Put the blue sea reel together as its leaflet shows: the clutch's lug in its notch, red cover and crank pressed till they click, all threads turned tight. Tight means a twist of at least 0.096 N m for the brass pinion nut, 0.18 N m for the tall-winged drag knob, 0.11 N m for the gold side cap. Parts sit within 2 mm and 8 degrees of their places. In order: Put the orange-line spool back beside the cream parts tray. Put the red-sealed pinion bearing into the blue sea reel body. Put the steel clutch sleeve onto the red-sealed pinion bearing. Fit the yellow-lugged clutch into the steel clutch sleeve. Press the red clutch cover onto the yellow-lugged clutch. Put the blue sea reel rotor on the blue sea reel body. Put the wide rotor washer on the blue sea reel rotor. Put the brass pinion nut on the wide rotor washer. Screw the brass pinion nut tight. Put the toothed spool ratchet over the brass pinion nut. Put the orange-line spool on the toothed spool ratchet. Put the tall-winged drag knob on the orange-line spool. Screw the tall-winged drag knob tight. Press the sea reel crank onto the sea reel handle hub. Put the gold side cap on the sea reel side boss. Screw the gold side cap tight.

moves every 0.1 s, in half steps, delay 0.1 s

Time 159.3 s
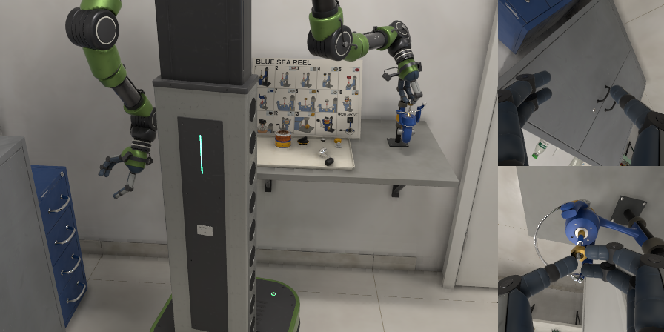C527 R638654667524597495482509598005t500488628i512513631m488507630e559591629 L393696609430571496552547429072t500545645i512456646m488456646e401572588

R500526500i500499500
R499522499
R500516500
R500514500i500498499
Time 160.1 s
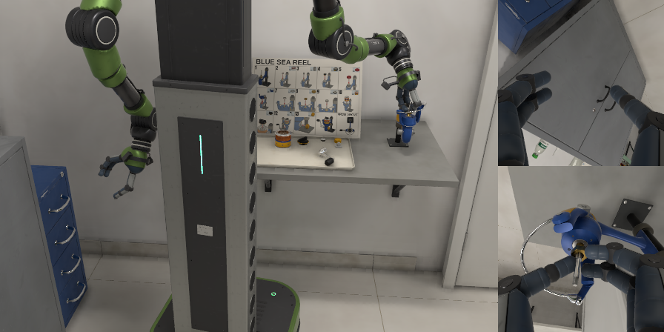C527 R638660667524597495482509598005t500488628i512513631m488507630e560590630 L393696609430571496552547429072t500545645i512456646m488456646e401572588

hold
hold
hold
Rt500501500i500499500
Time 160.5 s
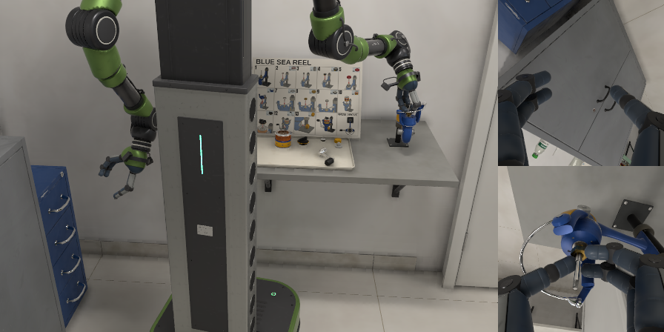C527 R638661667524597495482509598005t500487628i512513631m488507630e560590630 L393696609430571496552547429072t500545645i512456646m488456646e401572588

Rt500499500i500501500m500501500
Rt500498500i500503500m500503500
Rt500497500i500504500m500504500
Ri500502500
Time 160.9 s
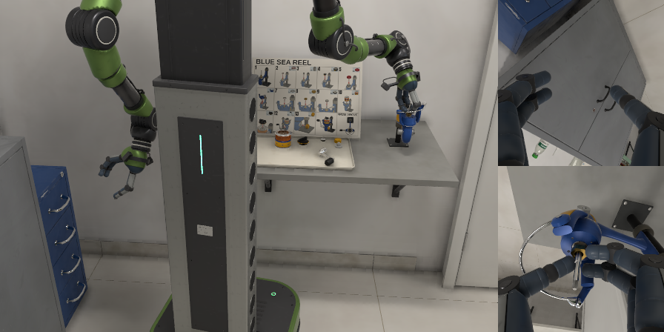C527 R638661667524597495482509598009t500485629i512515631m488509630e560590630 L393696609430571496552547429072t500545645i512456646m488456646e401572588

Rt500498500
Rt500499500m500502500
Rt500501500m500504500
Rt500501500
Rt500500501
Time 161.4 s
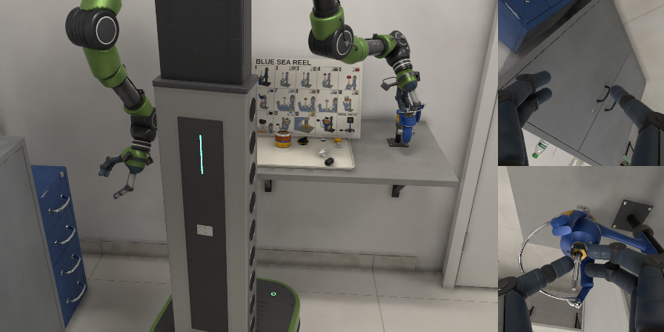C527 R638661667524597495482509598013t500484629i512516631m488513630e560590630 L393696609430571496552547429072t500545645i512456646m488456646e401572588

hold
Rm500501500
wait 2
R499498501497494503500t500492500i500508500m500509501
R498496504496490504500t500483500i500516500m500517501
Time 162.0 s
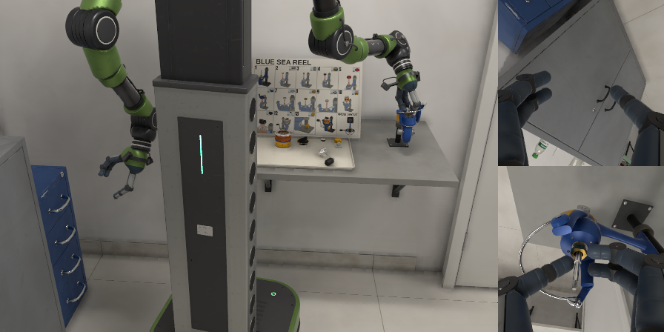C527 R638661667523597495481510598017t500482630i512517631m488516630e560590630 L393696609430571496552547429072t500545645i512456646m488456646e401572588

R497496506495486507500t500476510i500523510m500524511
R498494504494484508500t500481514i500520514m500520514
R497494503494484508500t500485513
R496496501494482508500i500508506m500508506
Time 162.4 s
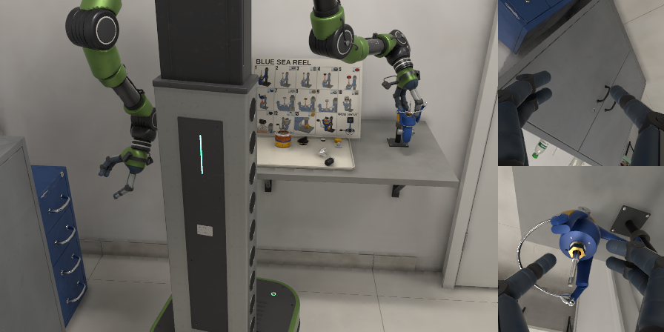C527 R637660668520598494472512595067t500458643i512541644m488541644e560590630 L393696609430571496552547429072t500545645i512456646m488456646e401572588

R496498501494484508500i500504503m500504503
R494500503494484508500
R494502503494484508500t500499501
R493502504494484508500
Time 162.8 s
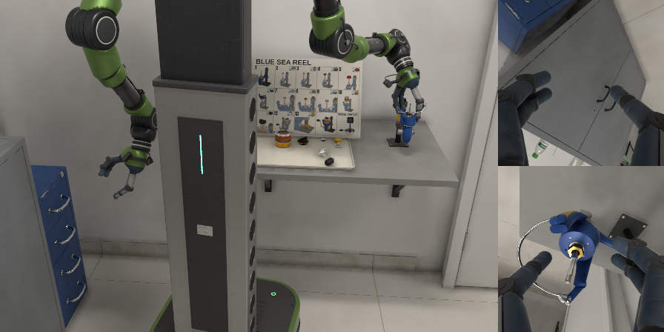C527 R636660669515598491461514591075t500454646i512545647m488545647e560590631 L393696609430571496552547429072t500545645i512456646m488456646e401572588

R493502504494482508500
R491502505494482508500
R490498504494484508500
R490494504494484508500t500500499
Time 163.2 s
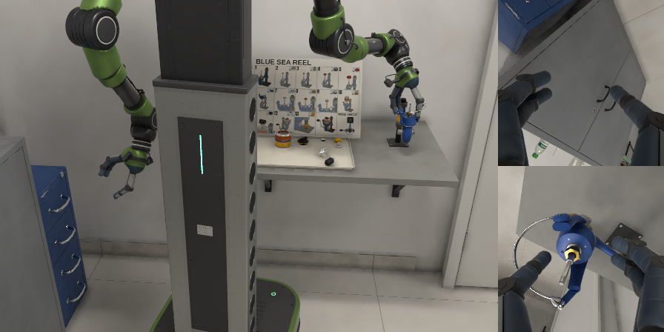C527 R635661669512599489453515587075t500454646i512545647m488545647e560590631 L393696609430571496552547429072t500545645i512456646m488456646e401572588

R491490505495484507500
R491490505495486507500
R491492505496490504500
R493494507
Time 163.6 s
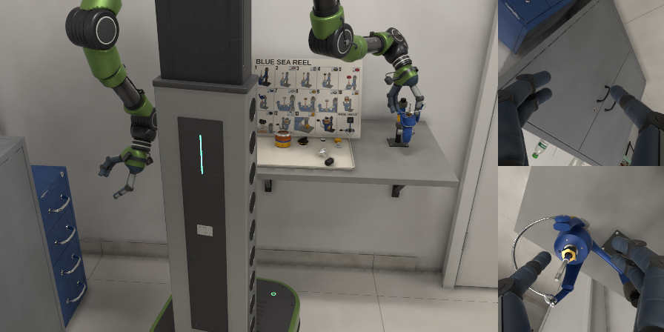C527 R634659670509599487446516582075t500454645i512545647m488545647e560590631 L393696609430571496552547429072t500545645i512456646m488456646e401572588

R494496508
R494500508
R497504506
R497508503
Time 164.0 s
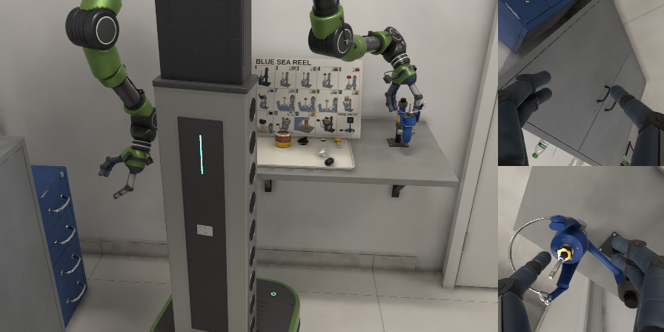C527 R633659672509599487445516582075t500454645i512545647m488545647e560590632 L393696609430571496552547429072t500545645i512456646m488456646e401572588

R492512500
R486514499
R477512505
R471506513
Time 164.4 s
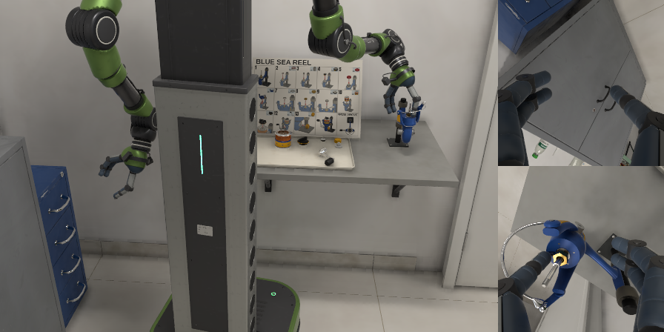C527 R631661672509599487445516582075t500454645i512545647m488545647e559590632 L393696609430571496552547429072t500545645i512456646m488456646e401572588

R469502520
R473500524
R483498529t500504501
R494498532t500506501
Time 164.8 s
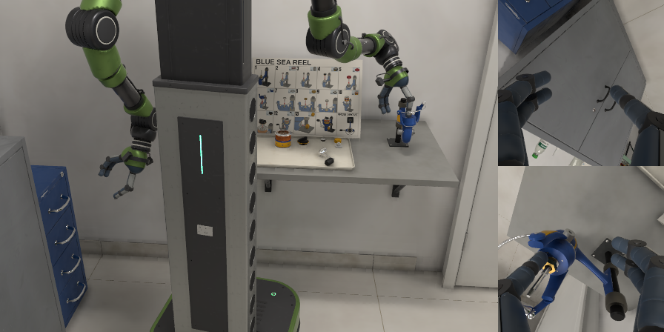C527 R626662675509599486445516582079t500449645i512545647m488545647e558590633 L393696609430571496552547429072t500545645i512456646m488456646e401572588

R508498533t500508501
R521498529
R534498523t500506500
R542498516t500504500
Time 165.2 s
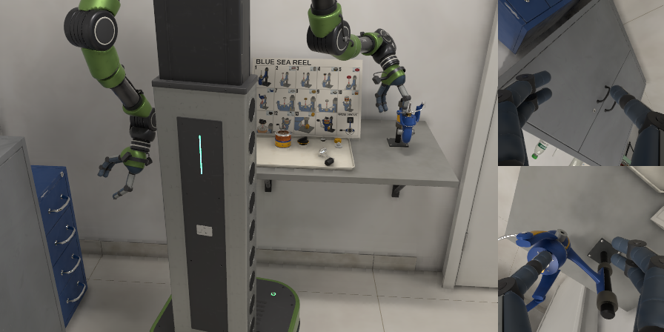C527 R628661679509599486446516583069t500459646i512545647m488545647e560588637 L392696609430572496553547429072t500545645i512456646m488456646e401572588

R537502496501496501500t500499500
R528502483t500497500
R514498471t500496500
R501498466t500494500
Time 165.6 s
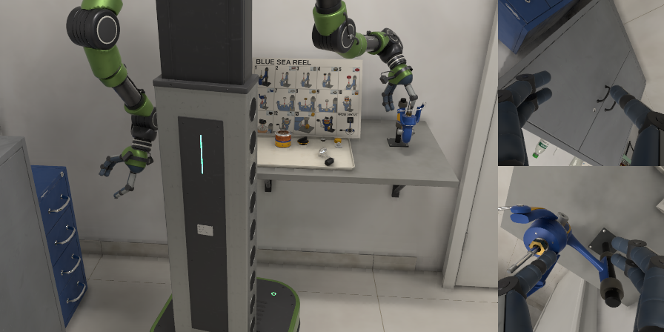C527 R633662678509599487445516582068t500460646i512545647m488545647e563588637 L393696609430571496552547429072t500545645i512456646m488456646e401572588

R487500465t500493500
R479500468t500491500
Rt500492500
R481498485
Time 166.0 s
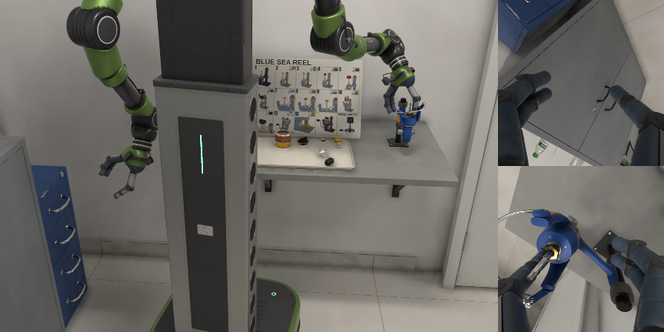C527 R632662674509599487444515581078t500450646i512545647m488545647e560589633 L393696609430571496552547429072t500545645i512456646m488456646e401572588

Rt500501500
R497498500t500502500
Rt500503500
Rt500504500
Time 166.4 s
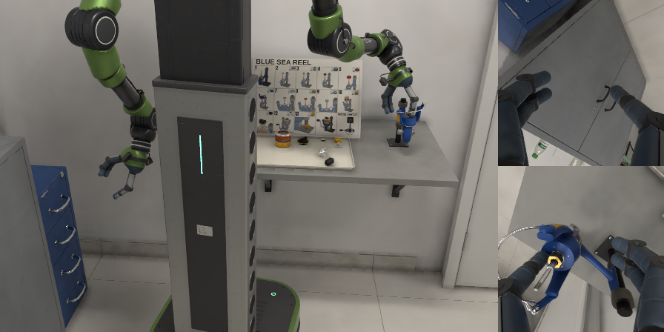C527 R630661673509599487445516582078t500450645i512545647m488545647e559590632 L393696609430572496552547429072t500545645i512456646m488456646e401572588

hold
R497500500t500505500
R489500502t500505500
R480500505t500506500
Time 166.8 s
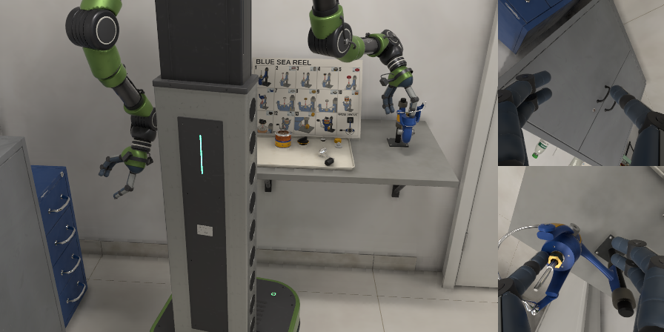C527 R630662673509599487445516582077t500451645i512545647m488545647e559590632 L393696609430571496552547429072t500545645i512456646m488456646e401572588

R475500512
R477498519t500507500
R485498528
R494498532t500508500
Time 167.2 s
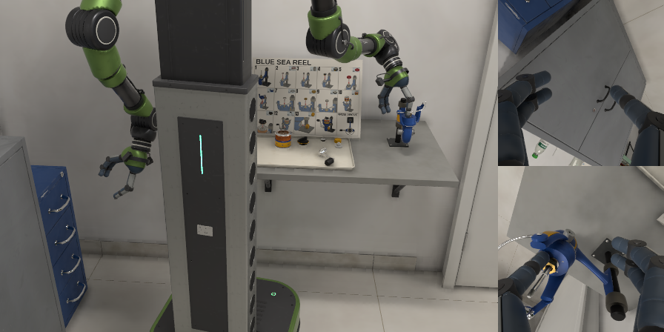C527 R626662674509599487445516582076t500452645i512545647m488545647e558590632 L393696609430571496552547429072t500545645i512456646m488456646e401572588

R508498533
R521498529
R532500523
R532502506t500498500
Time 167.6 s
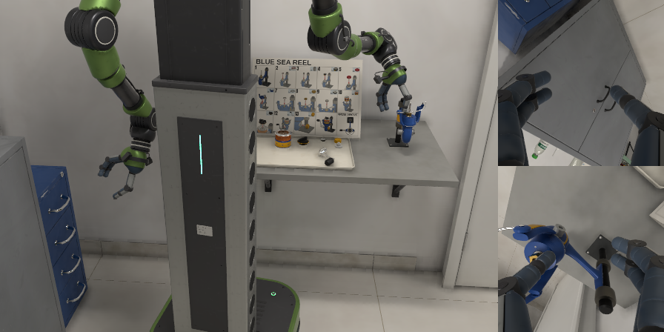C527 R628662679509599487445516582069t500459645i512545647m488545647e561588637 L393696609430572496553547429072t500545645i512456646m488456646e401572588

R529500493t500496500
R522498480t500495500
R511498471t500494500
R501498466t500492500
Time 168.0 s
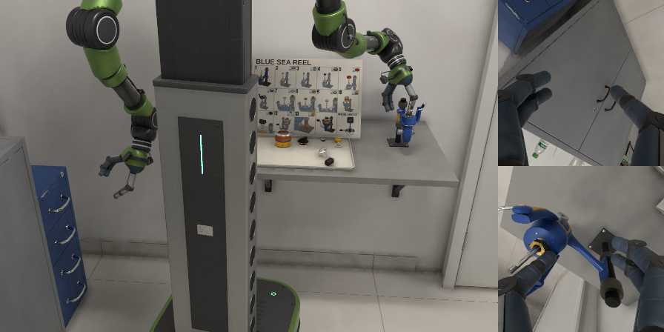C527 R633661678509599487445515582068t500460645i512545647m488545647e563588637 L393696609430571496553547429072t500545645i512456646m488456646e401572588

R489500467t500491500
R479502468t500490500
R467502476
R464498490
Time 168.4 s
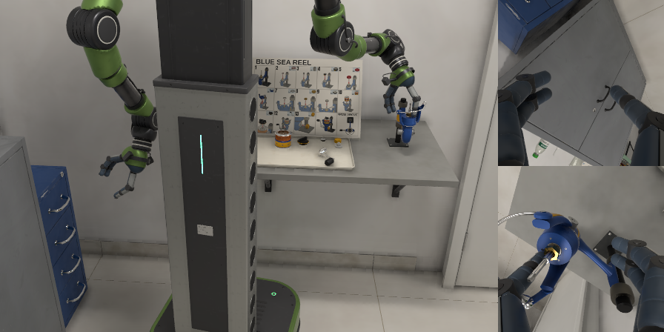C527 R630662673509599487444515582080t500449645i512545647m488545647e560590633 L393696609430571496552547429072t500545645i512456646m488456646e401572588

R467498506t500502500
R475498517t500503500
R486500526t500505501
R497500530t500506501
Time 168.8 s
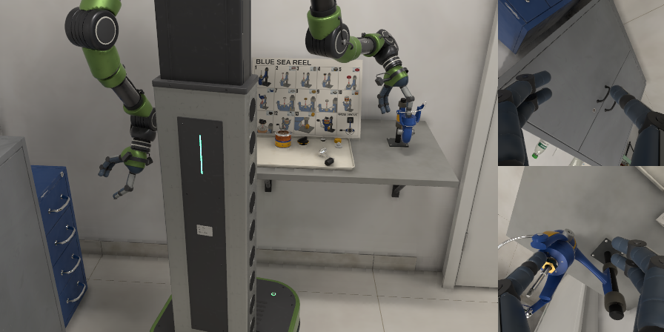C527 R626662675509599487445516582081t500448645i512545647m488545647e558590632 L393696609430571496552547429072t500545645i512456646m488456646e401572588

R509500530t500508501
R521498529t500508500
R533498524t500507500
R544498519t500507500
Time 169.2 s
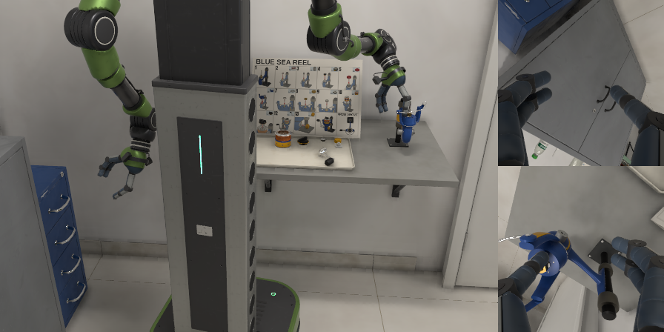C527 R626662677508599486447516583073t500455645i512545647m488545647e560588636 L392696609430572496553547429072t500545645i512456646m488456646e401572588

R548500508t500503500
R536504486t500497500
R518502472t500496500
R503498465t500494500
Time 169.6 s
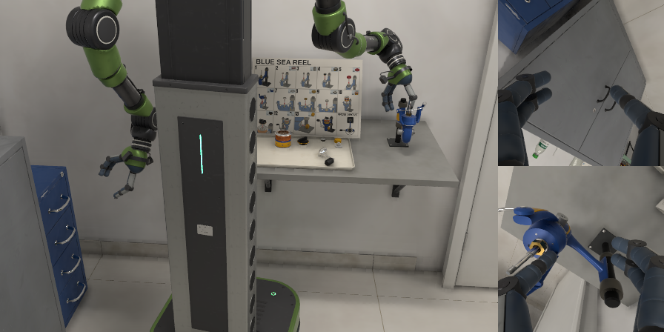C527 R633662679509599487445516582068t500461645i512545647m488545647e563588637 L393696609430571496552547429072t500545645i512456646m488456646e401572588

R489500464t500493500
R479500468t500492500
R467502476t500492500
R464500490
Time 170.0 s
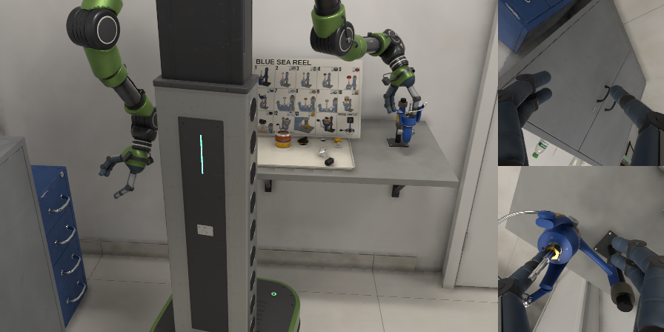C527 R631662673509599487444515582078t500450645i512545647m488545647e560590633 L393696609430571496552547429072t500545645i512456646m488456646e401572588

R467498506t500501500
R474498516t500503500
R483500526t500505500
R496500531t500507501
